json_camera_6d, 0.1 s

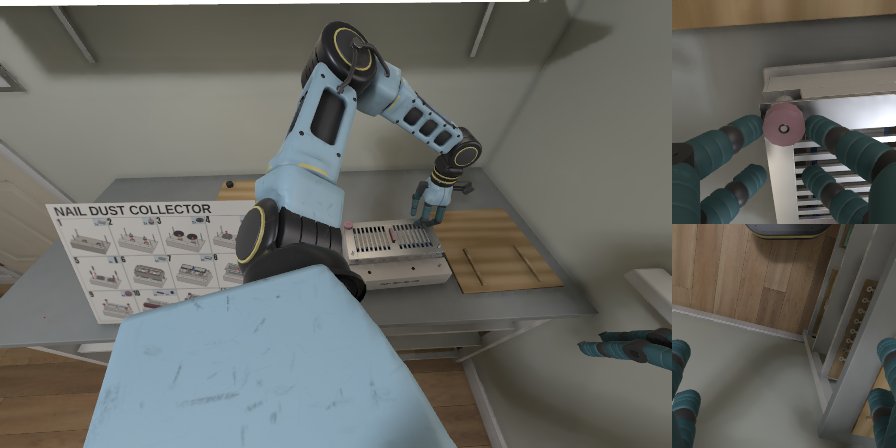R 348 193 233, 0 66 75, -30 -72 63, 112, tips 19 -66 131, 19 66 131, -19 66 131, -19 -66 131. L 248 -19 648, -8 66 75, 0 75 -66, 24, tips 19 20 131, 19 -20 131, -19 -20 131, -19 20 131. Base. Head 72 49. Camera 577, 0 -66 -75
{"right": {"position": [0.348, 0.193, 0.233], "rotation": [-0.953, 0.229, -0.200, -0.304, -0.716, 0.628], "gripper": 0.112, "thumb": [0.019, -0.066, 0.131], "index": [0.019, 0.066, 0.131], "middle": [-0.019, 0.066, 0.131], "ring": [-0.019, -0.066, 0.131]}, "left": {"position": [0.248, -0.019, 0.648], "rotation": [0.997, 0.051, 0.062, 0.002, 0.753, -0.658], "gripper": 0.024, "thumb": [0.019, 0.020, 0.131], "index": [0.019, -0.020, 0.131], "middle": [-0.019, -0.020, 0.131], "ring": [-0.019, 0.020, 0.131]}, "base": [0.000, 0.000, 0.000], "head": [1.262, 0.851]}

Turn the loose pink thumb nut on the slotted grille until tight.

{"right": {"position": [0.348, 0.193, 0.233], "rotation": [-0.953, 0.229, -0.199, -0.304, -0.716, 0.628], "gripper": 0.112, "thumb": [0.019, -0.066, 0.131], "index": [0.019, 0.066, 0.131], "middle": [-0.019, 0.066, 0.131], "ring": [-0.019, -0.066, 0.131]}, "left": {"position": [0.248, -0.018, 0.648], "rotation": [0.993, -0.014, 0.120, 0.090, 0.749, -0.656], "gripper": 0.006, "thumb": [0.019, 0.015, 0.131], "index": [0.019, -0.015, 0.131], "middle": [-0.019, -0.018, 0.131], "ring": [-0.019, 0.015, 0.131]}, "base": [0.000, 0.000, 0.000], "head": [1.261, 0.851]}
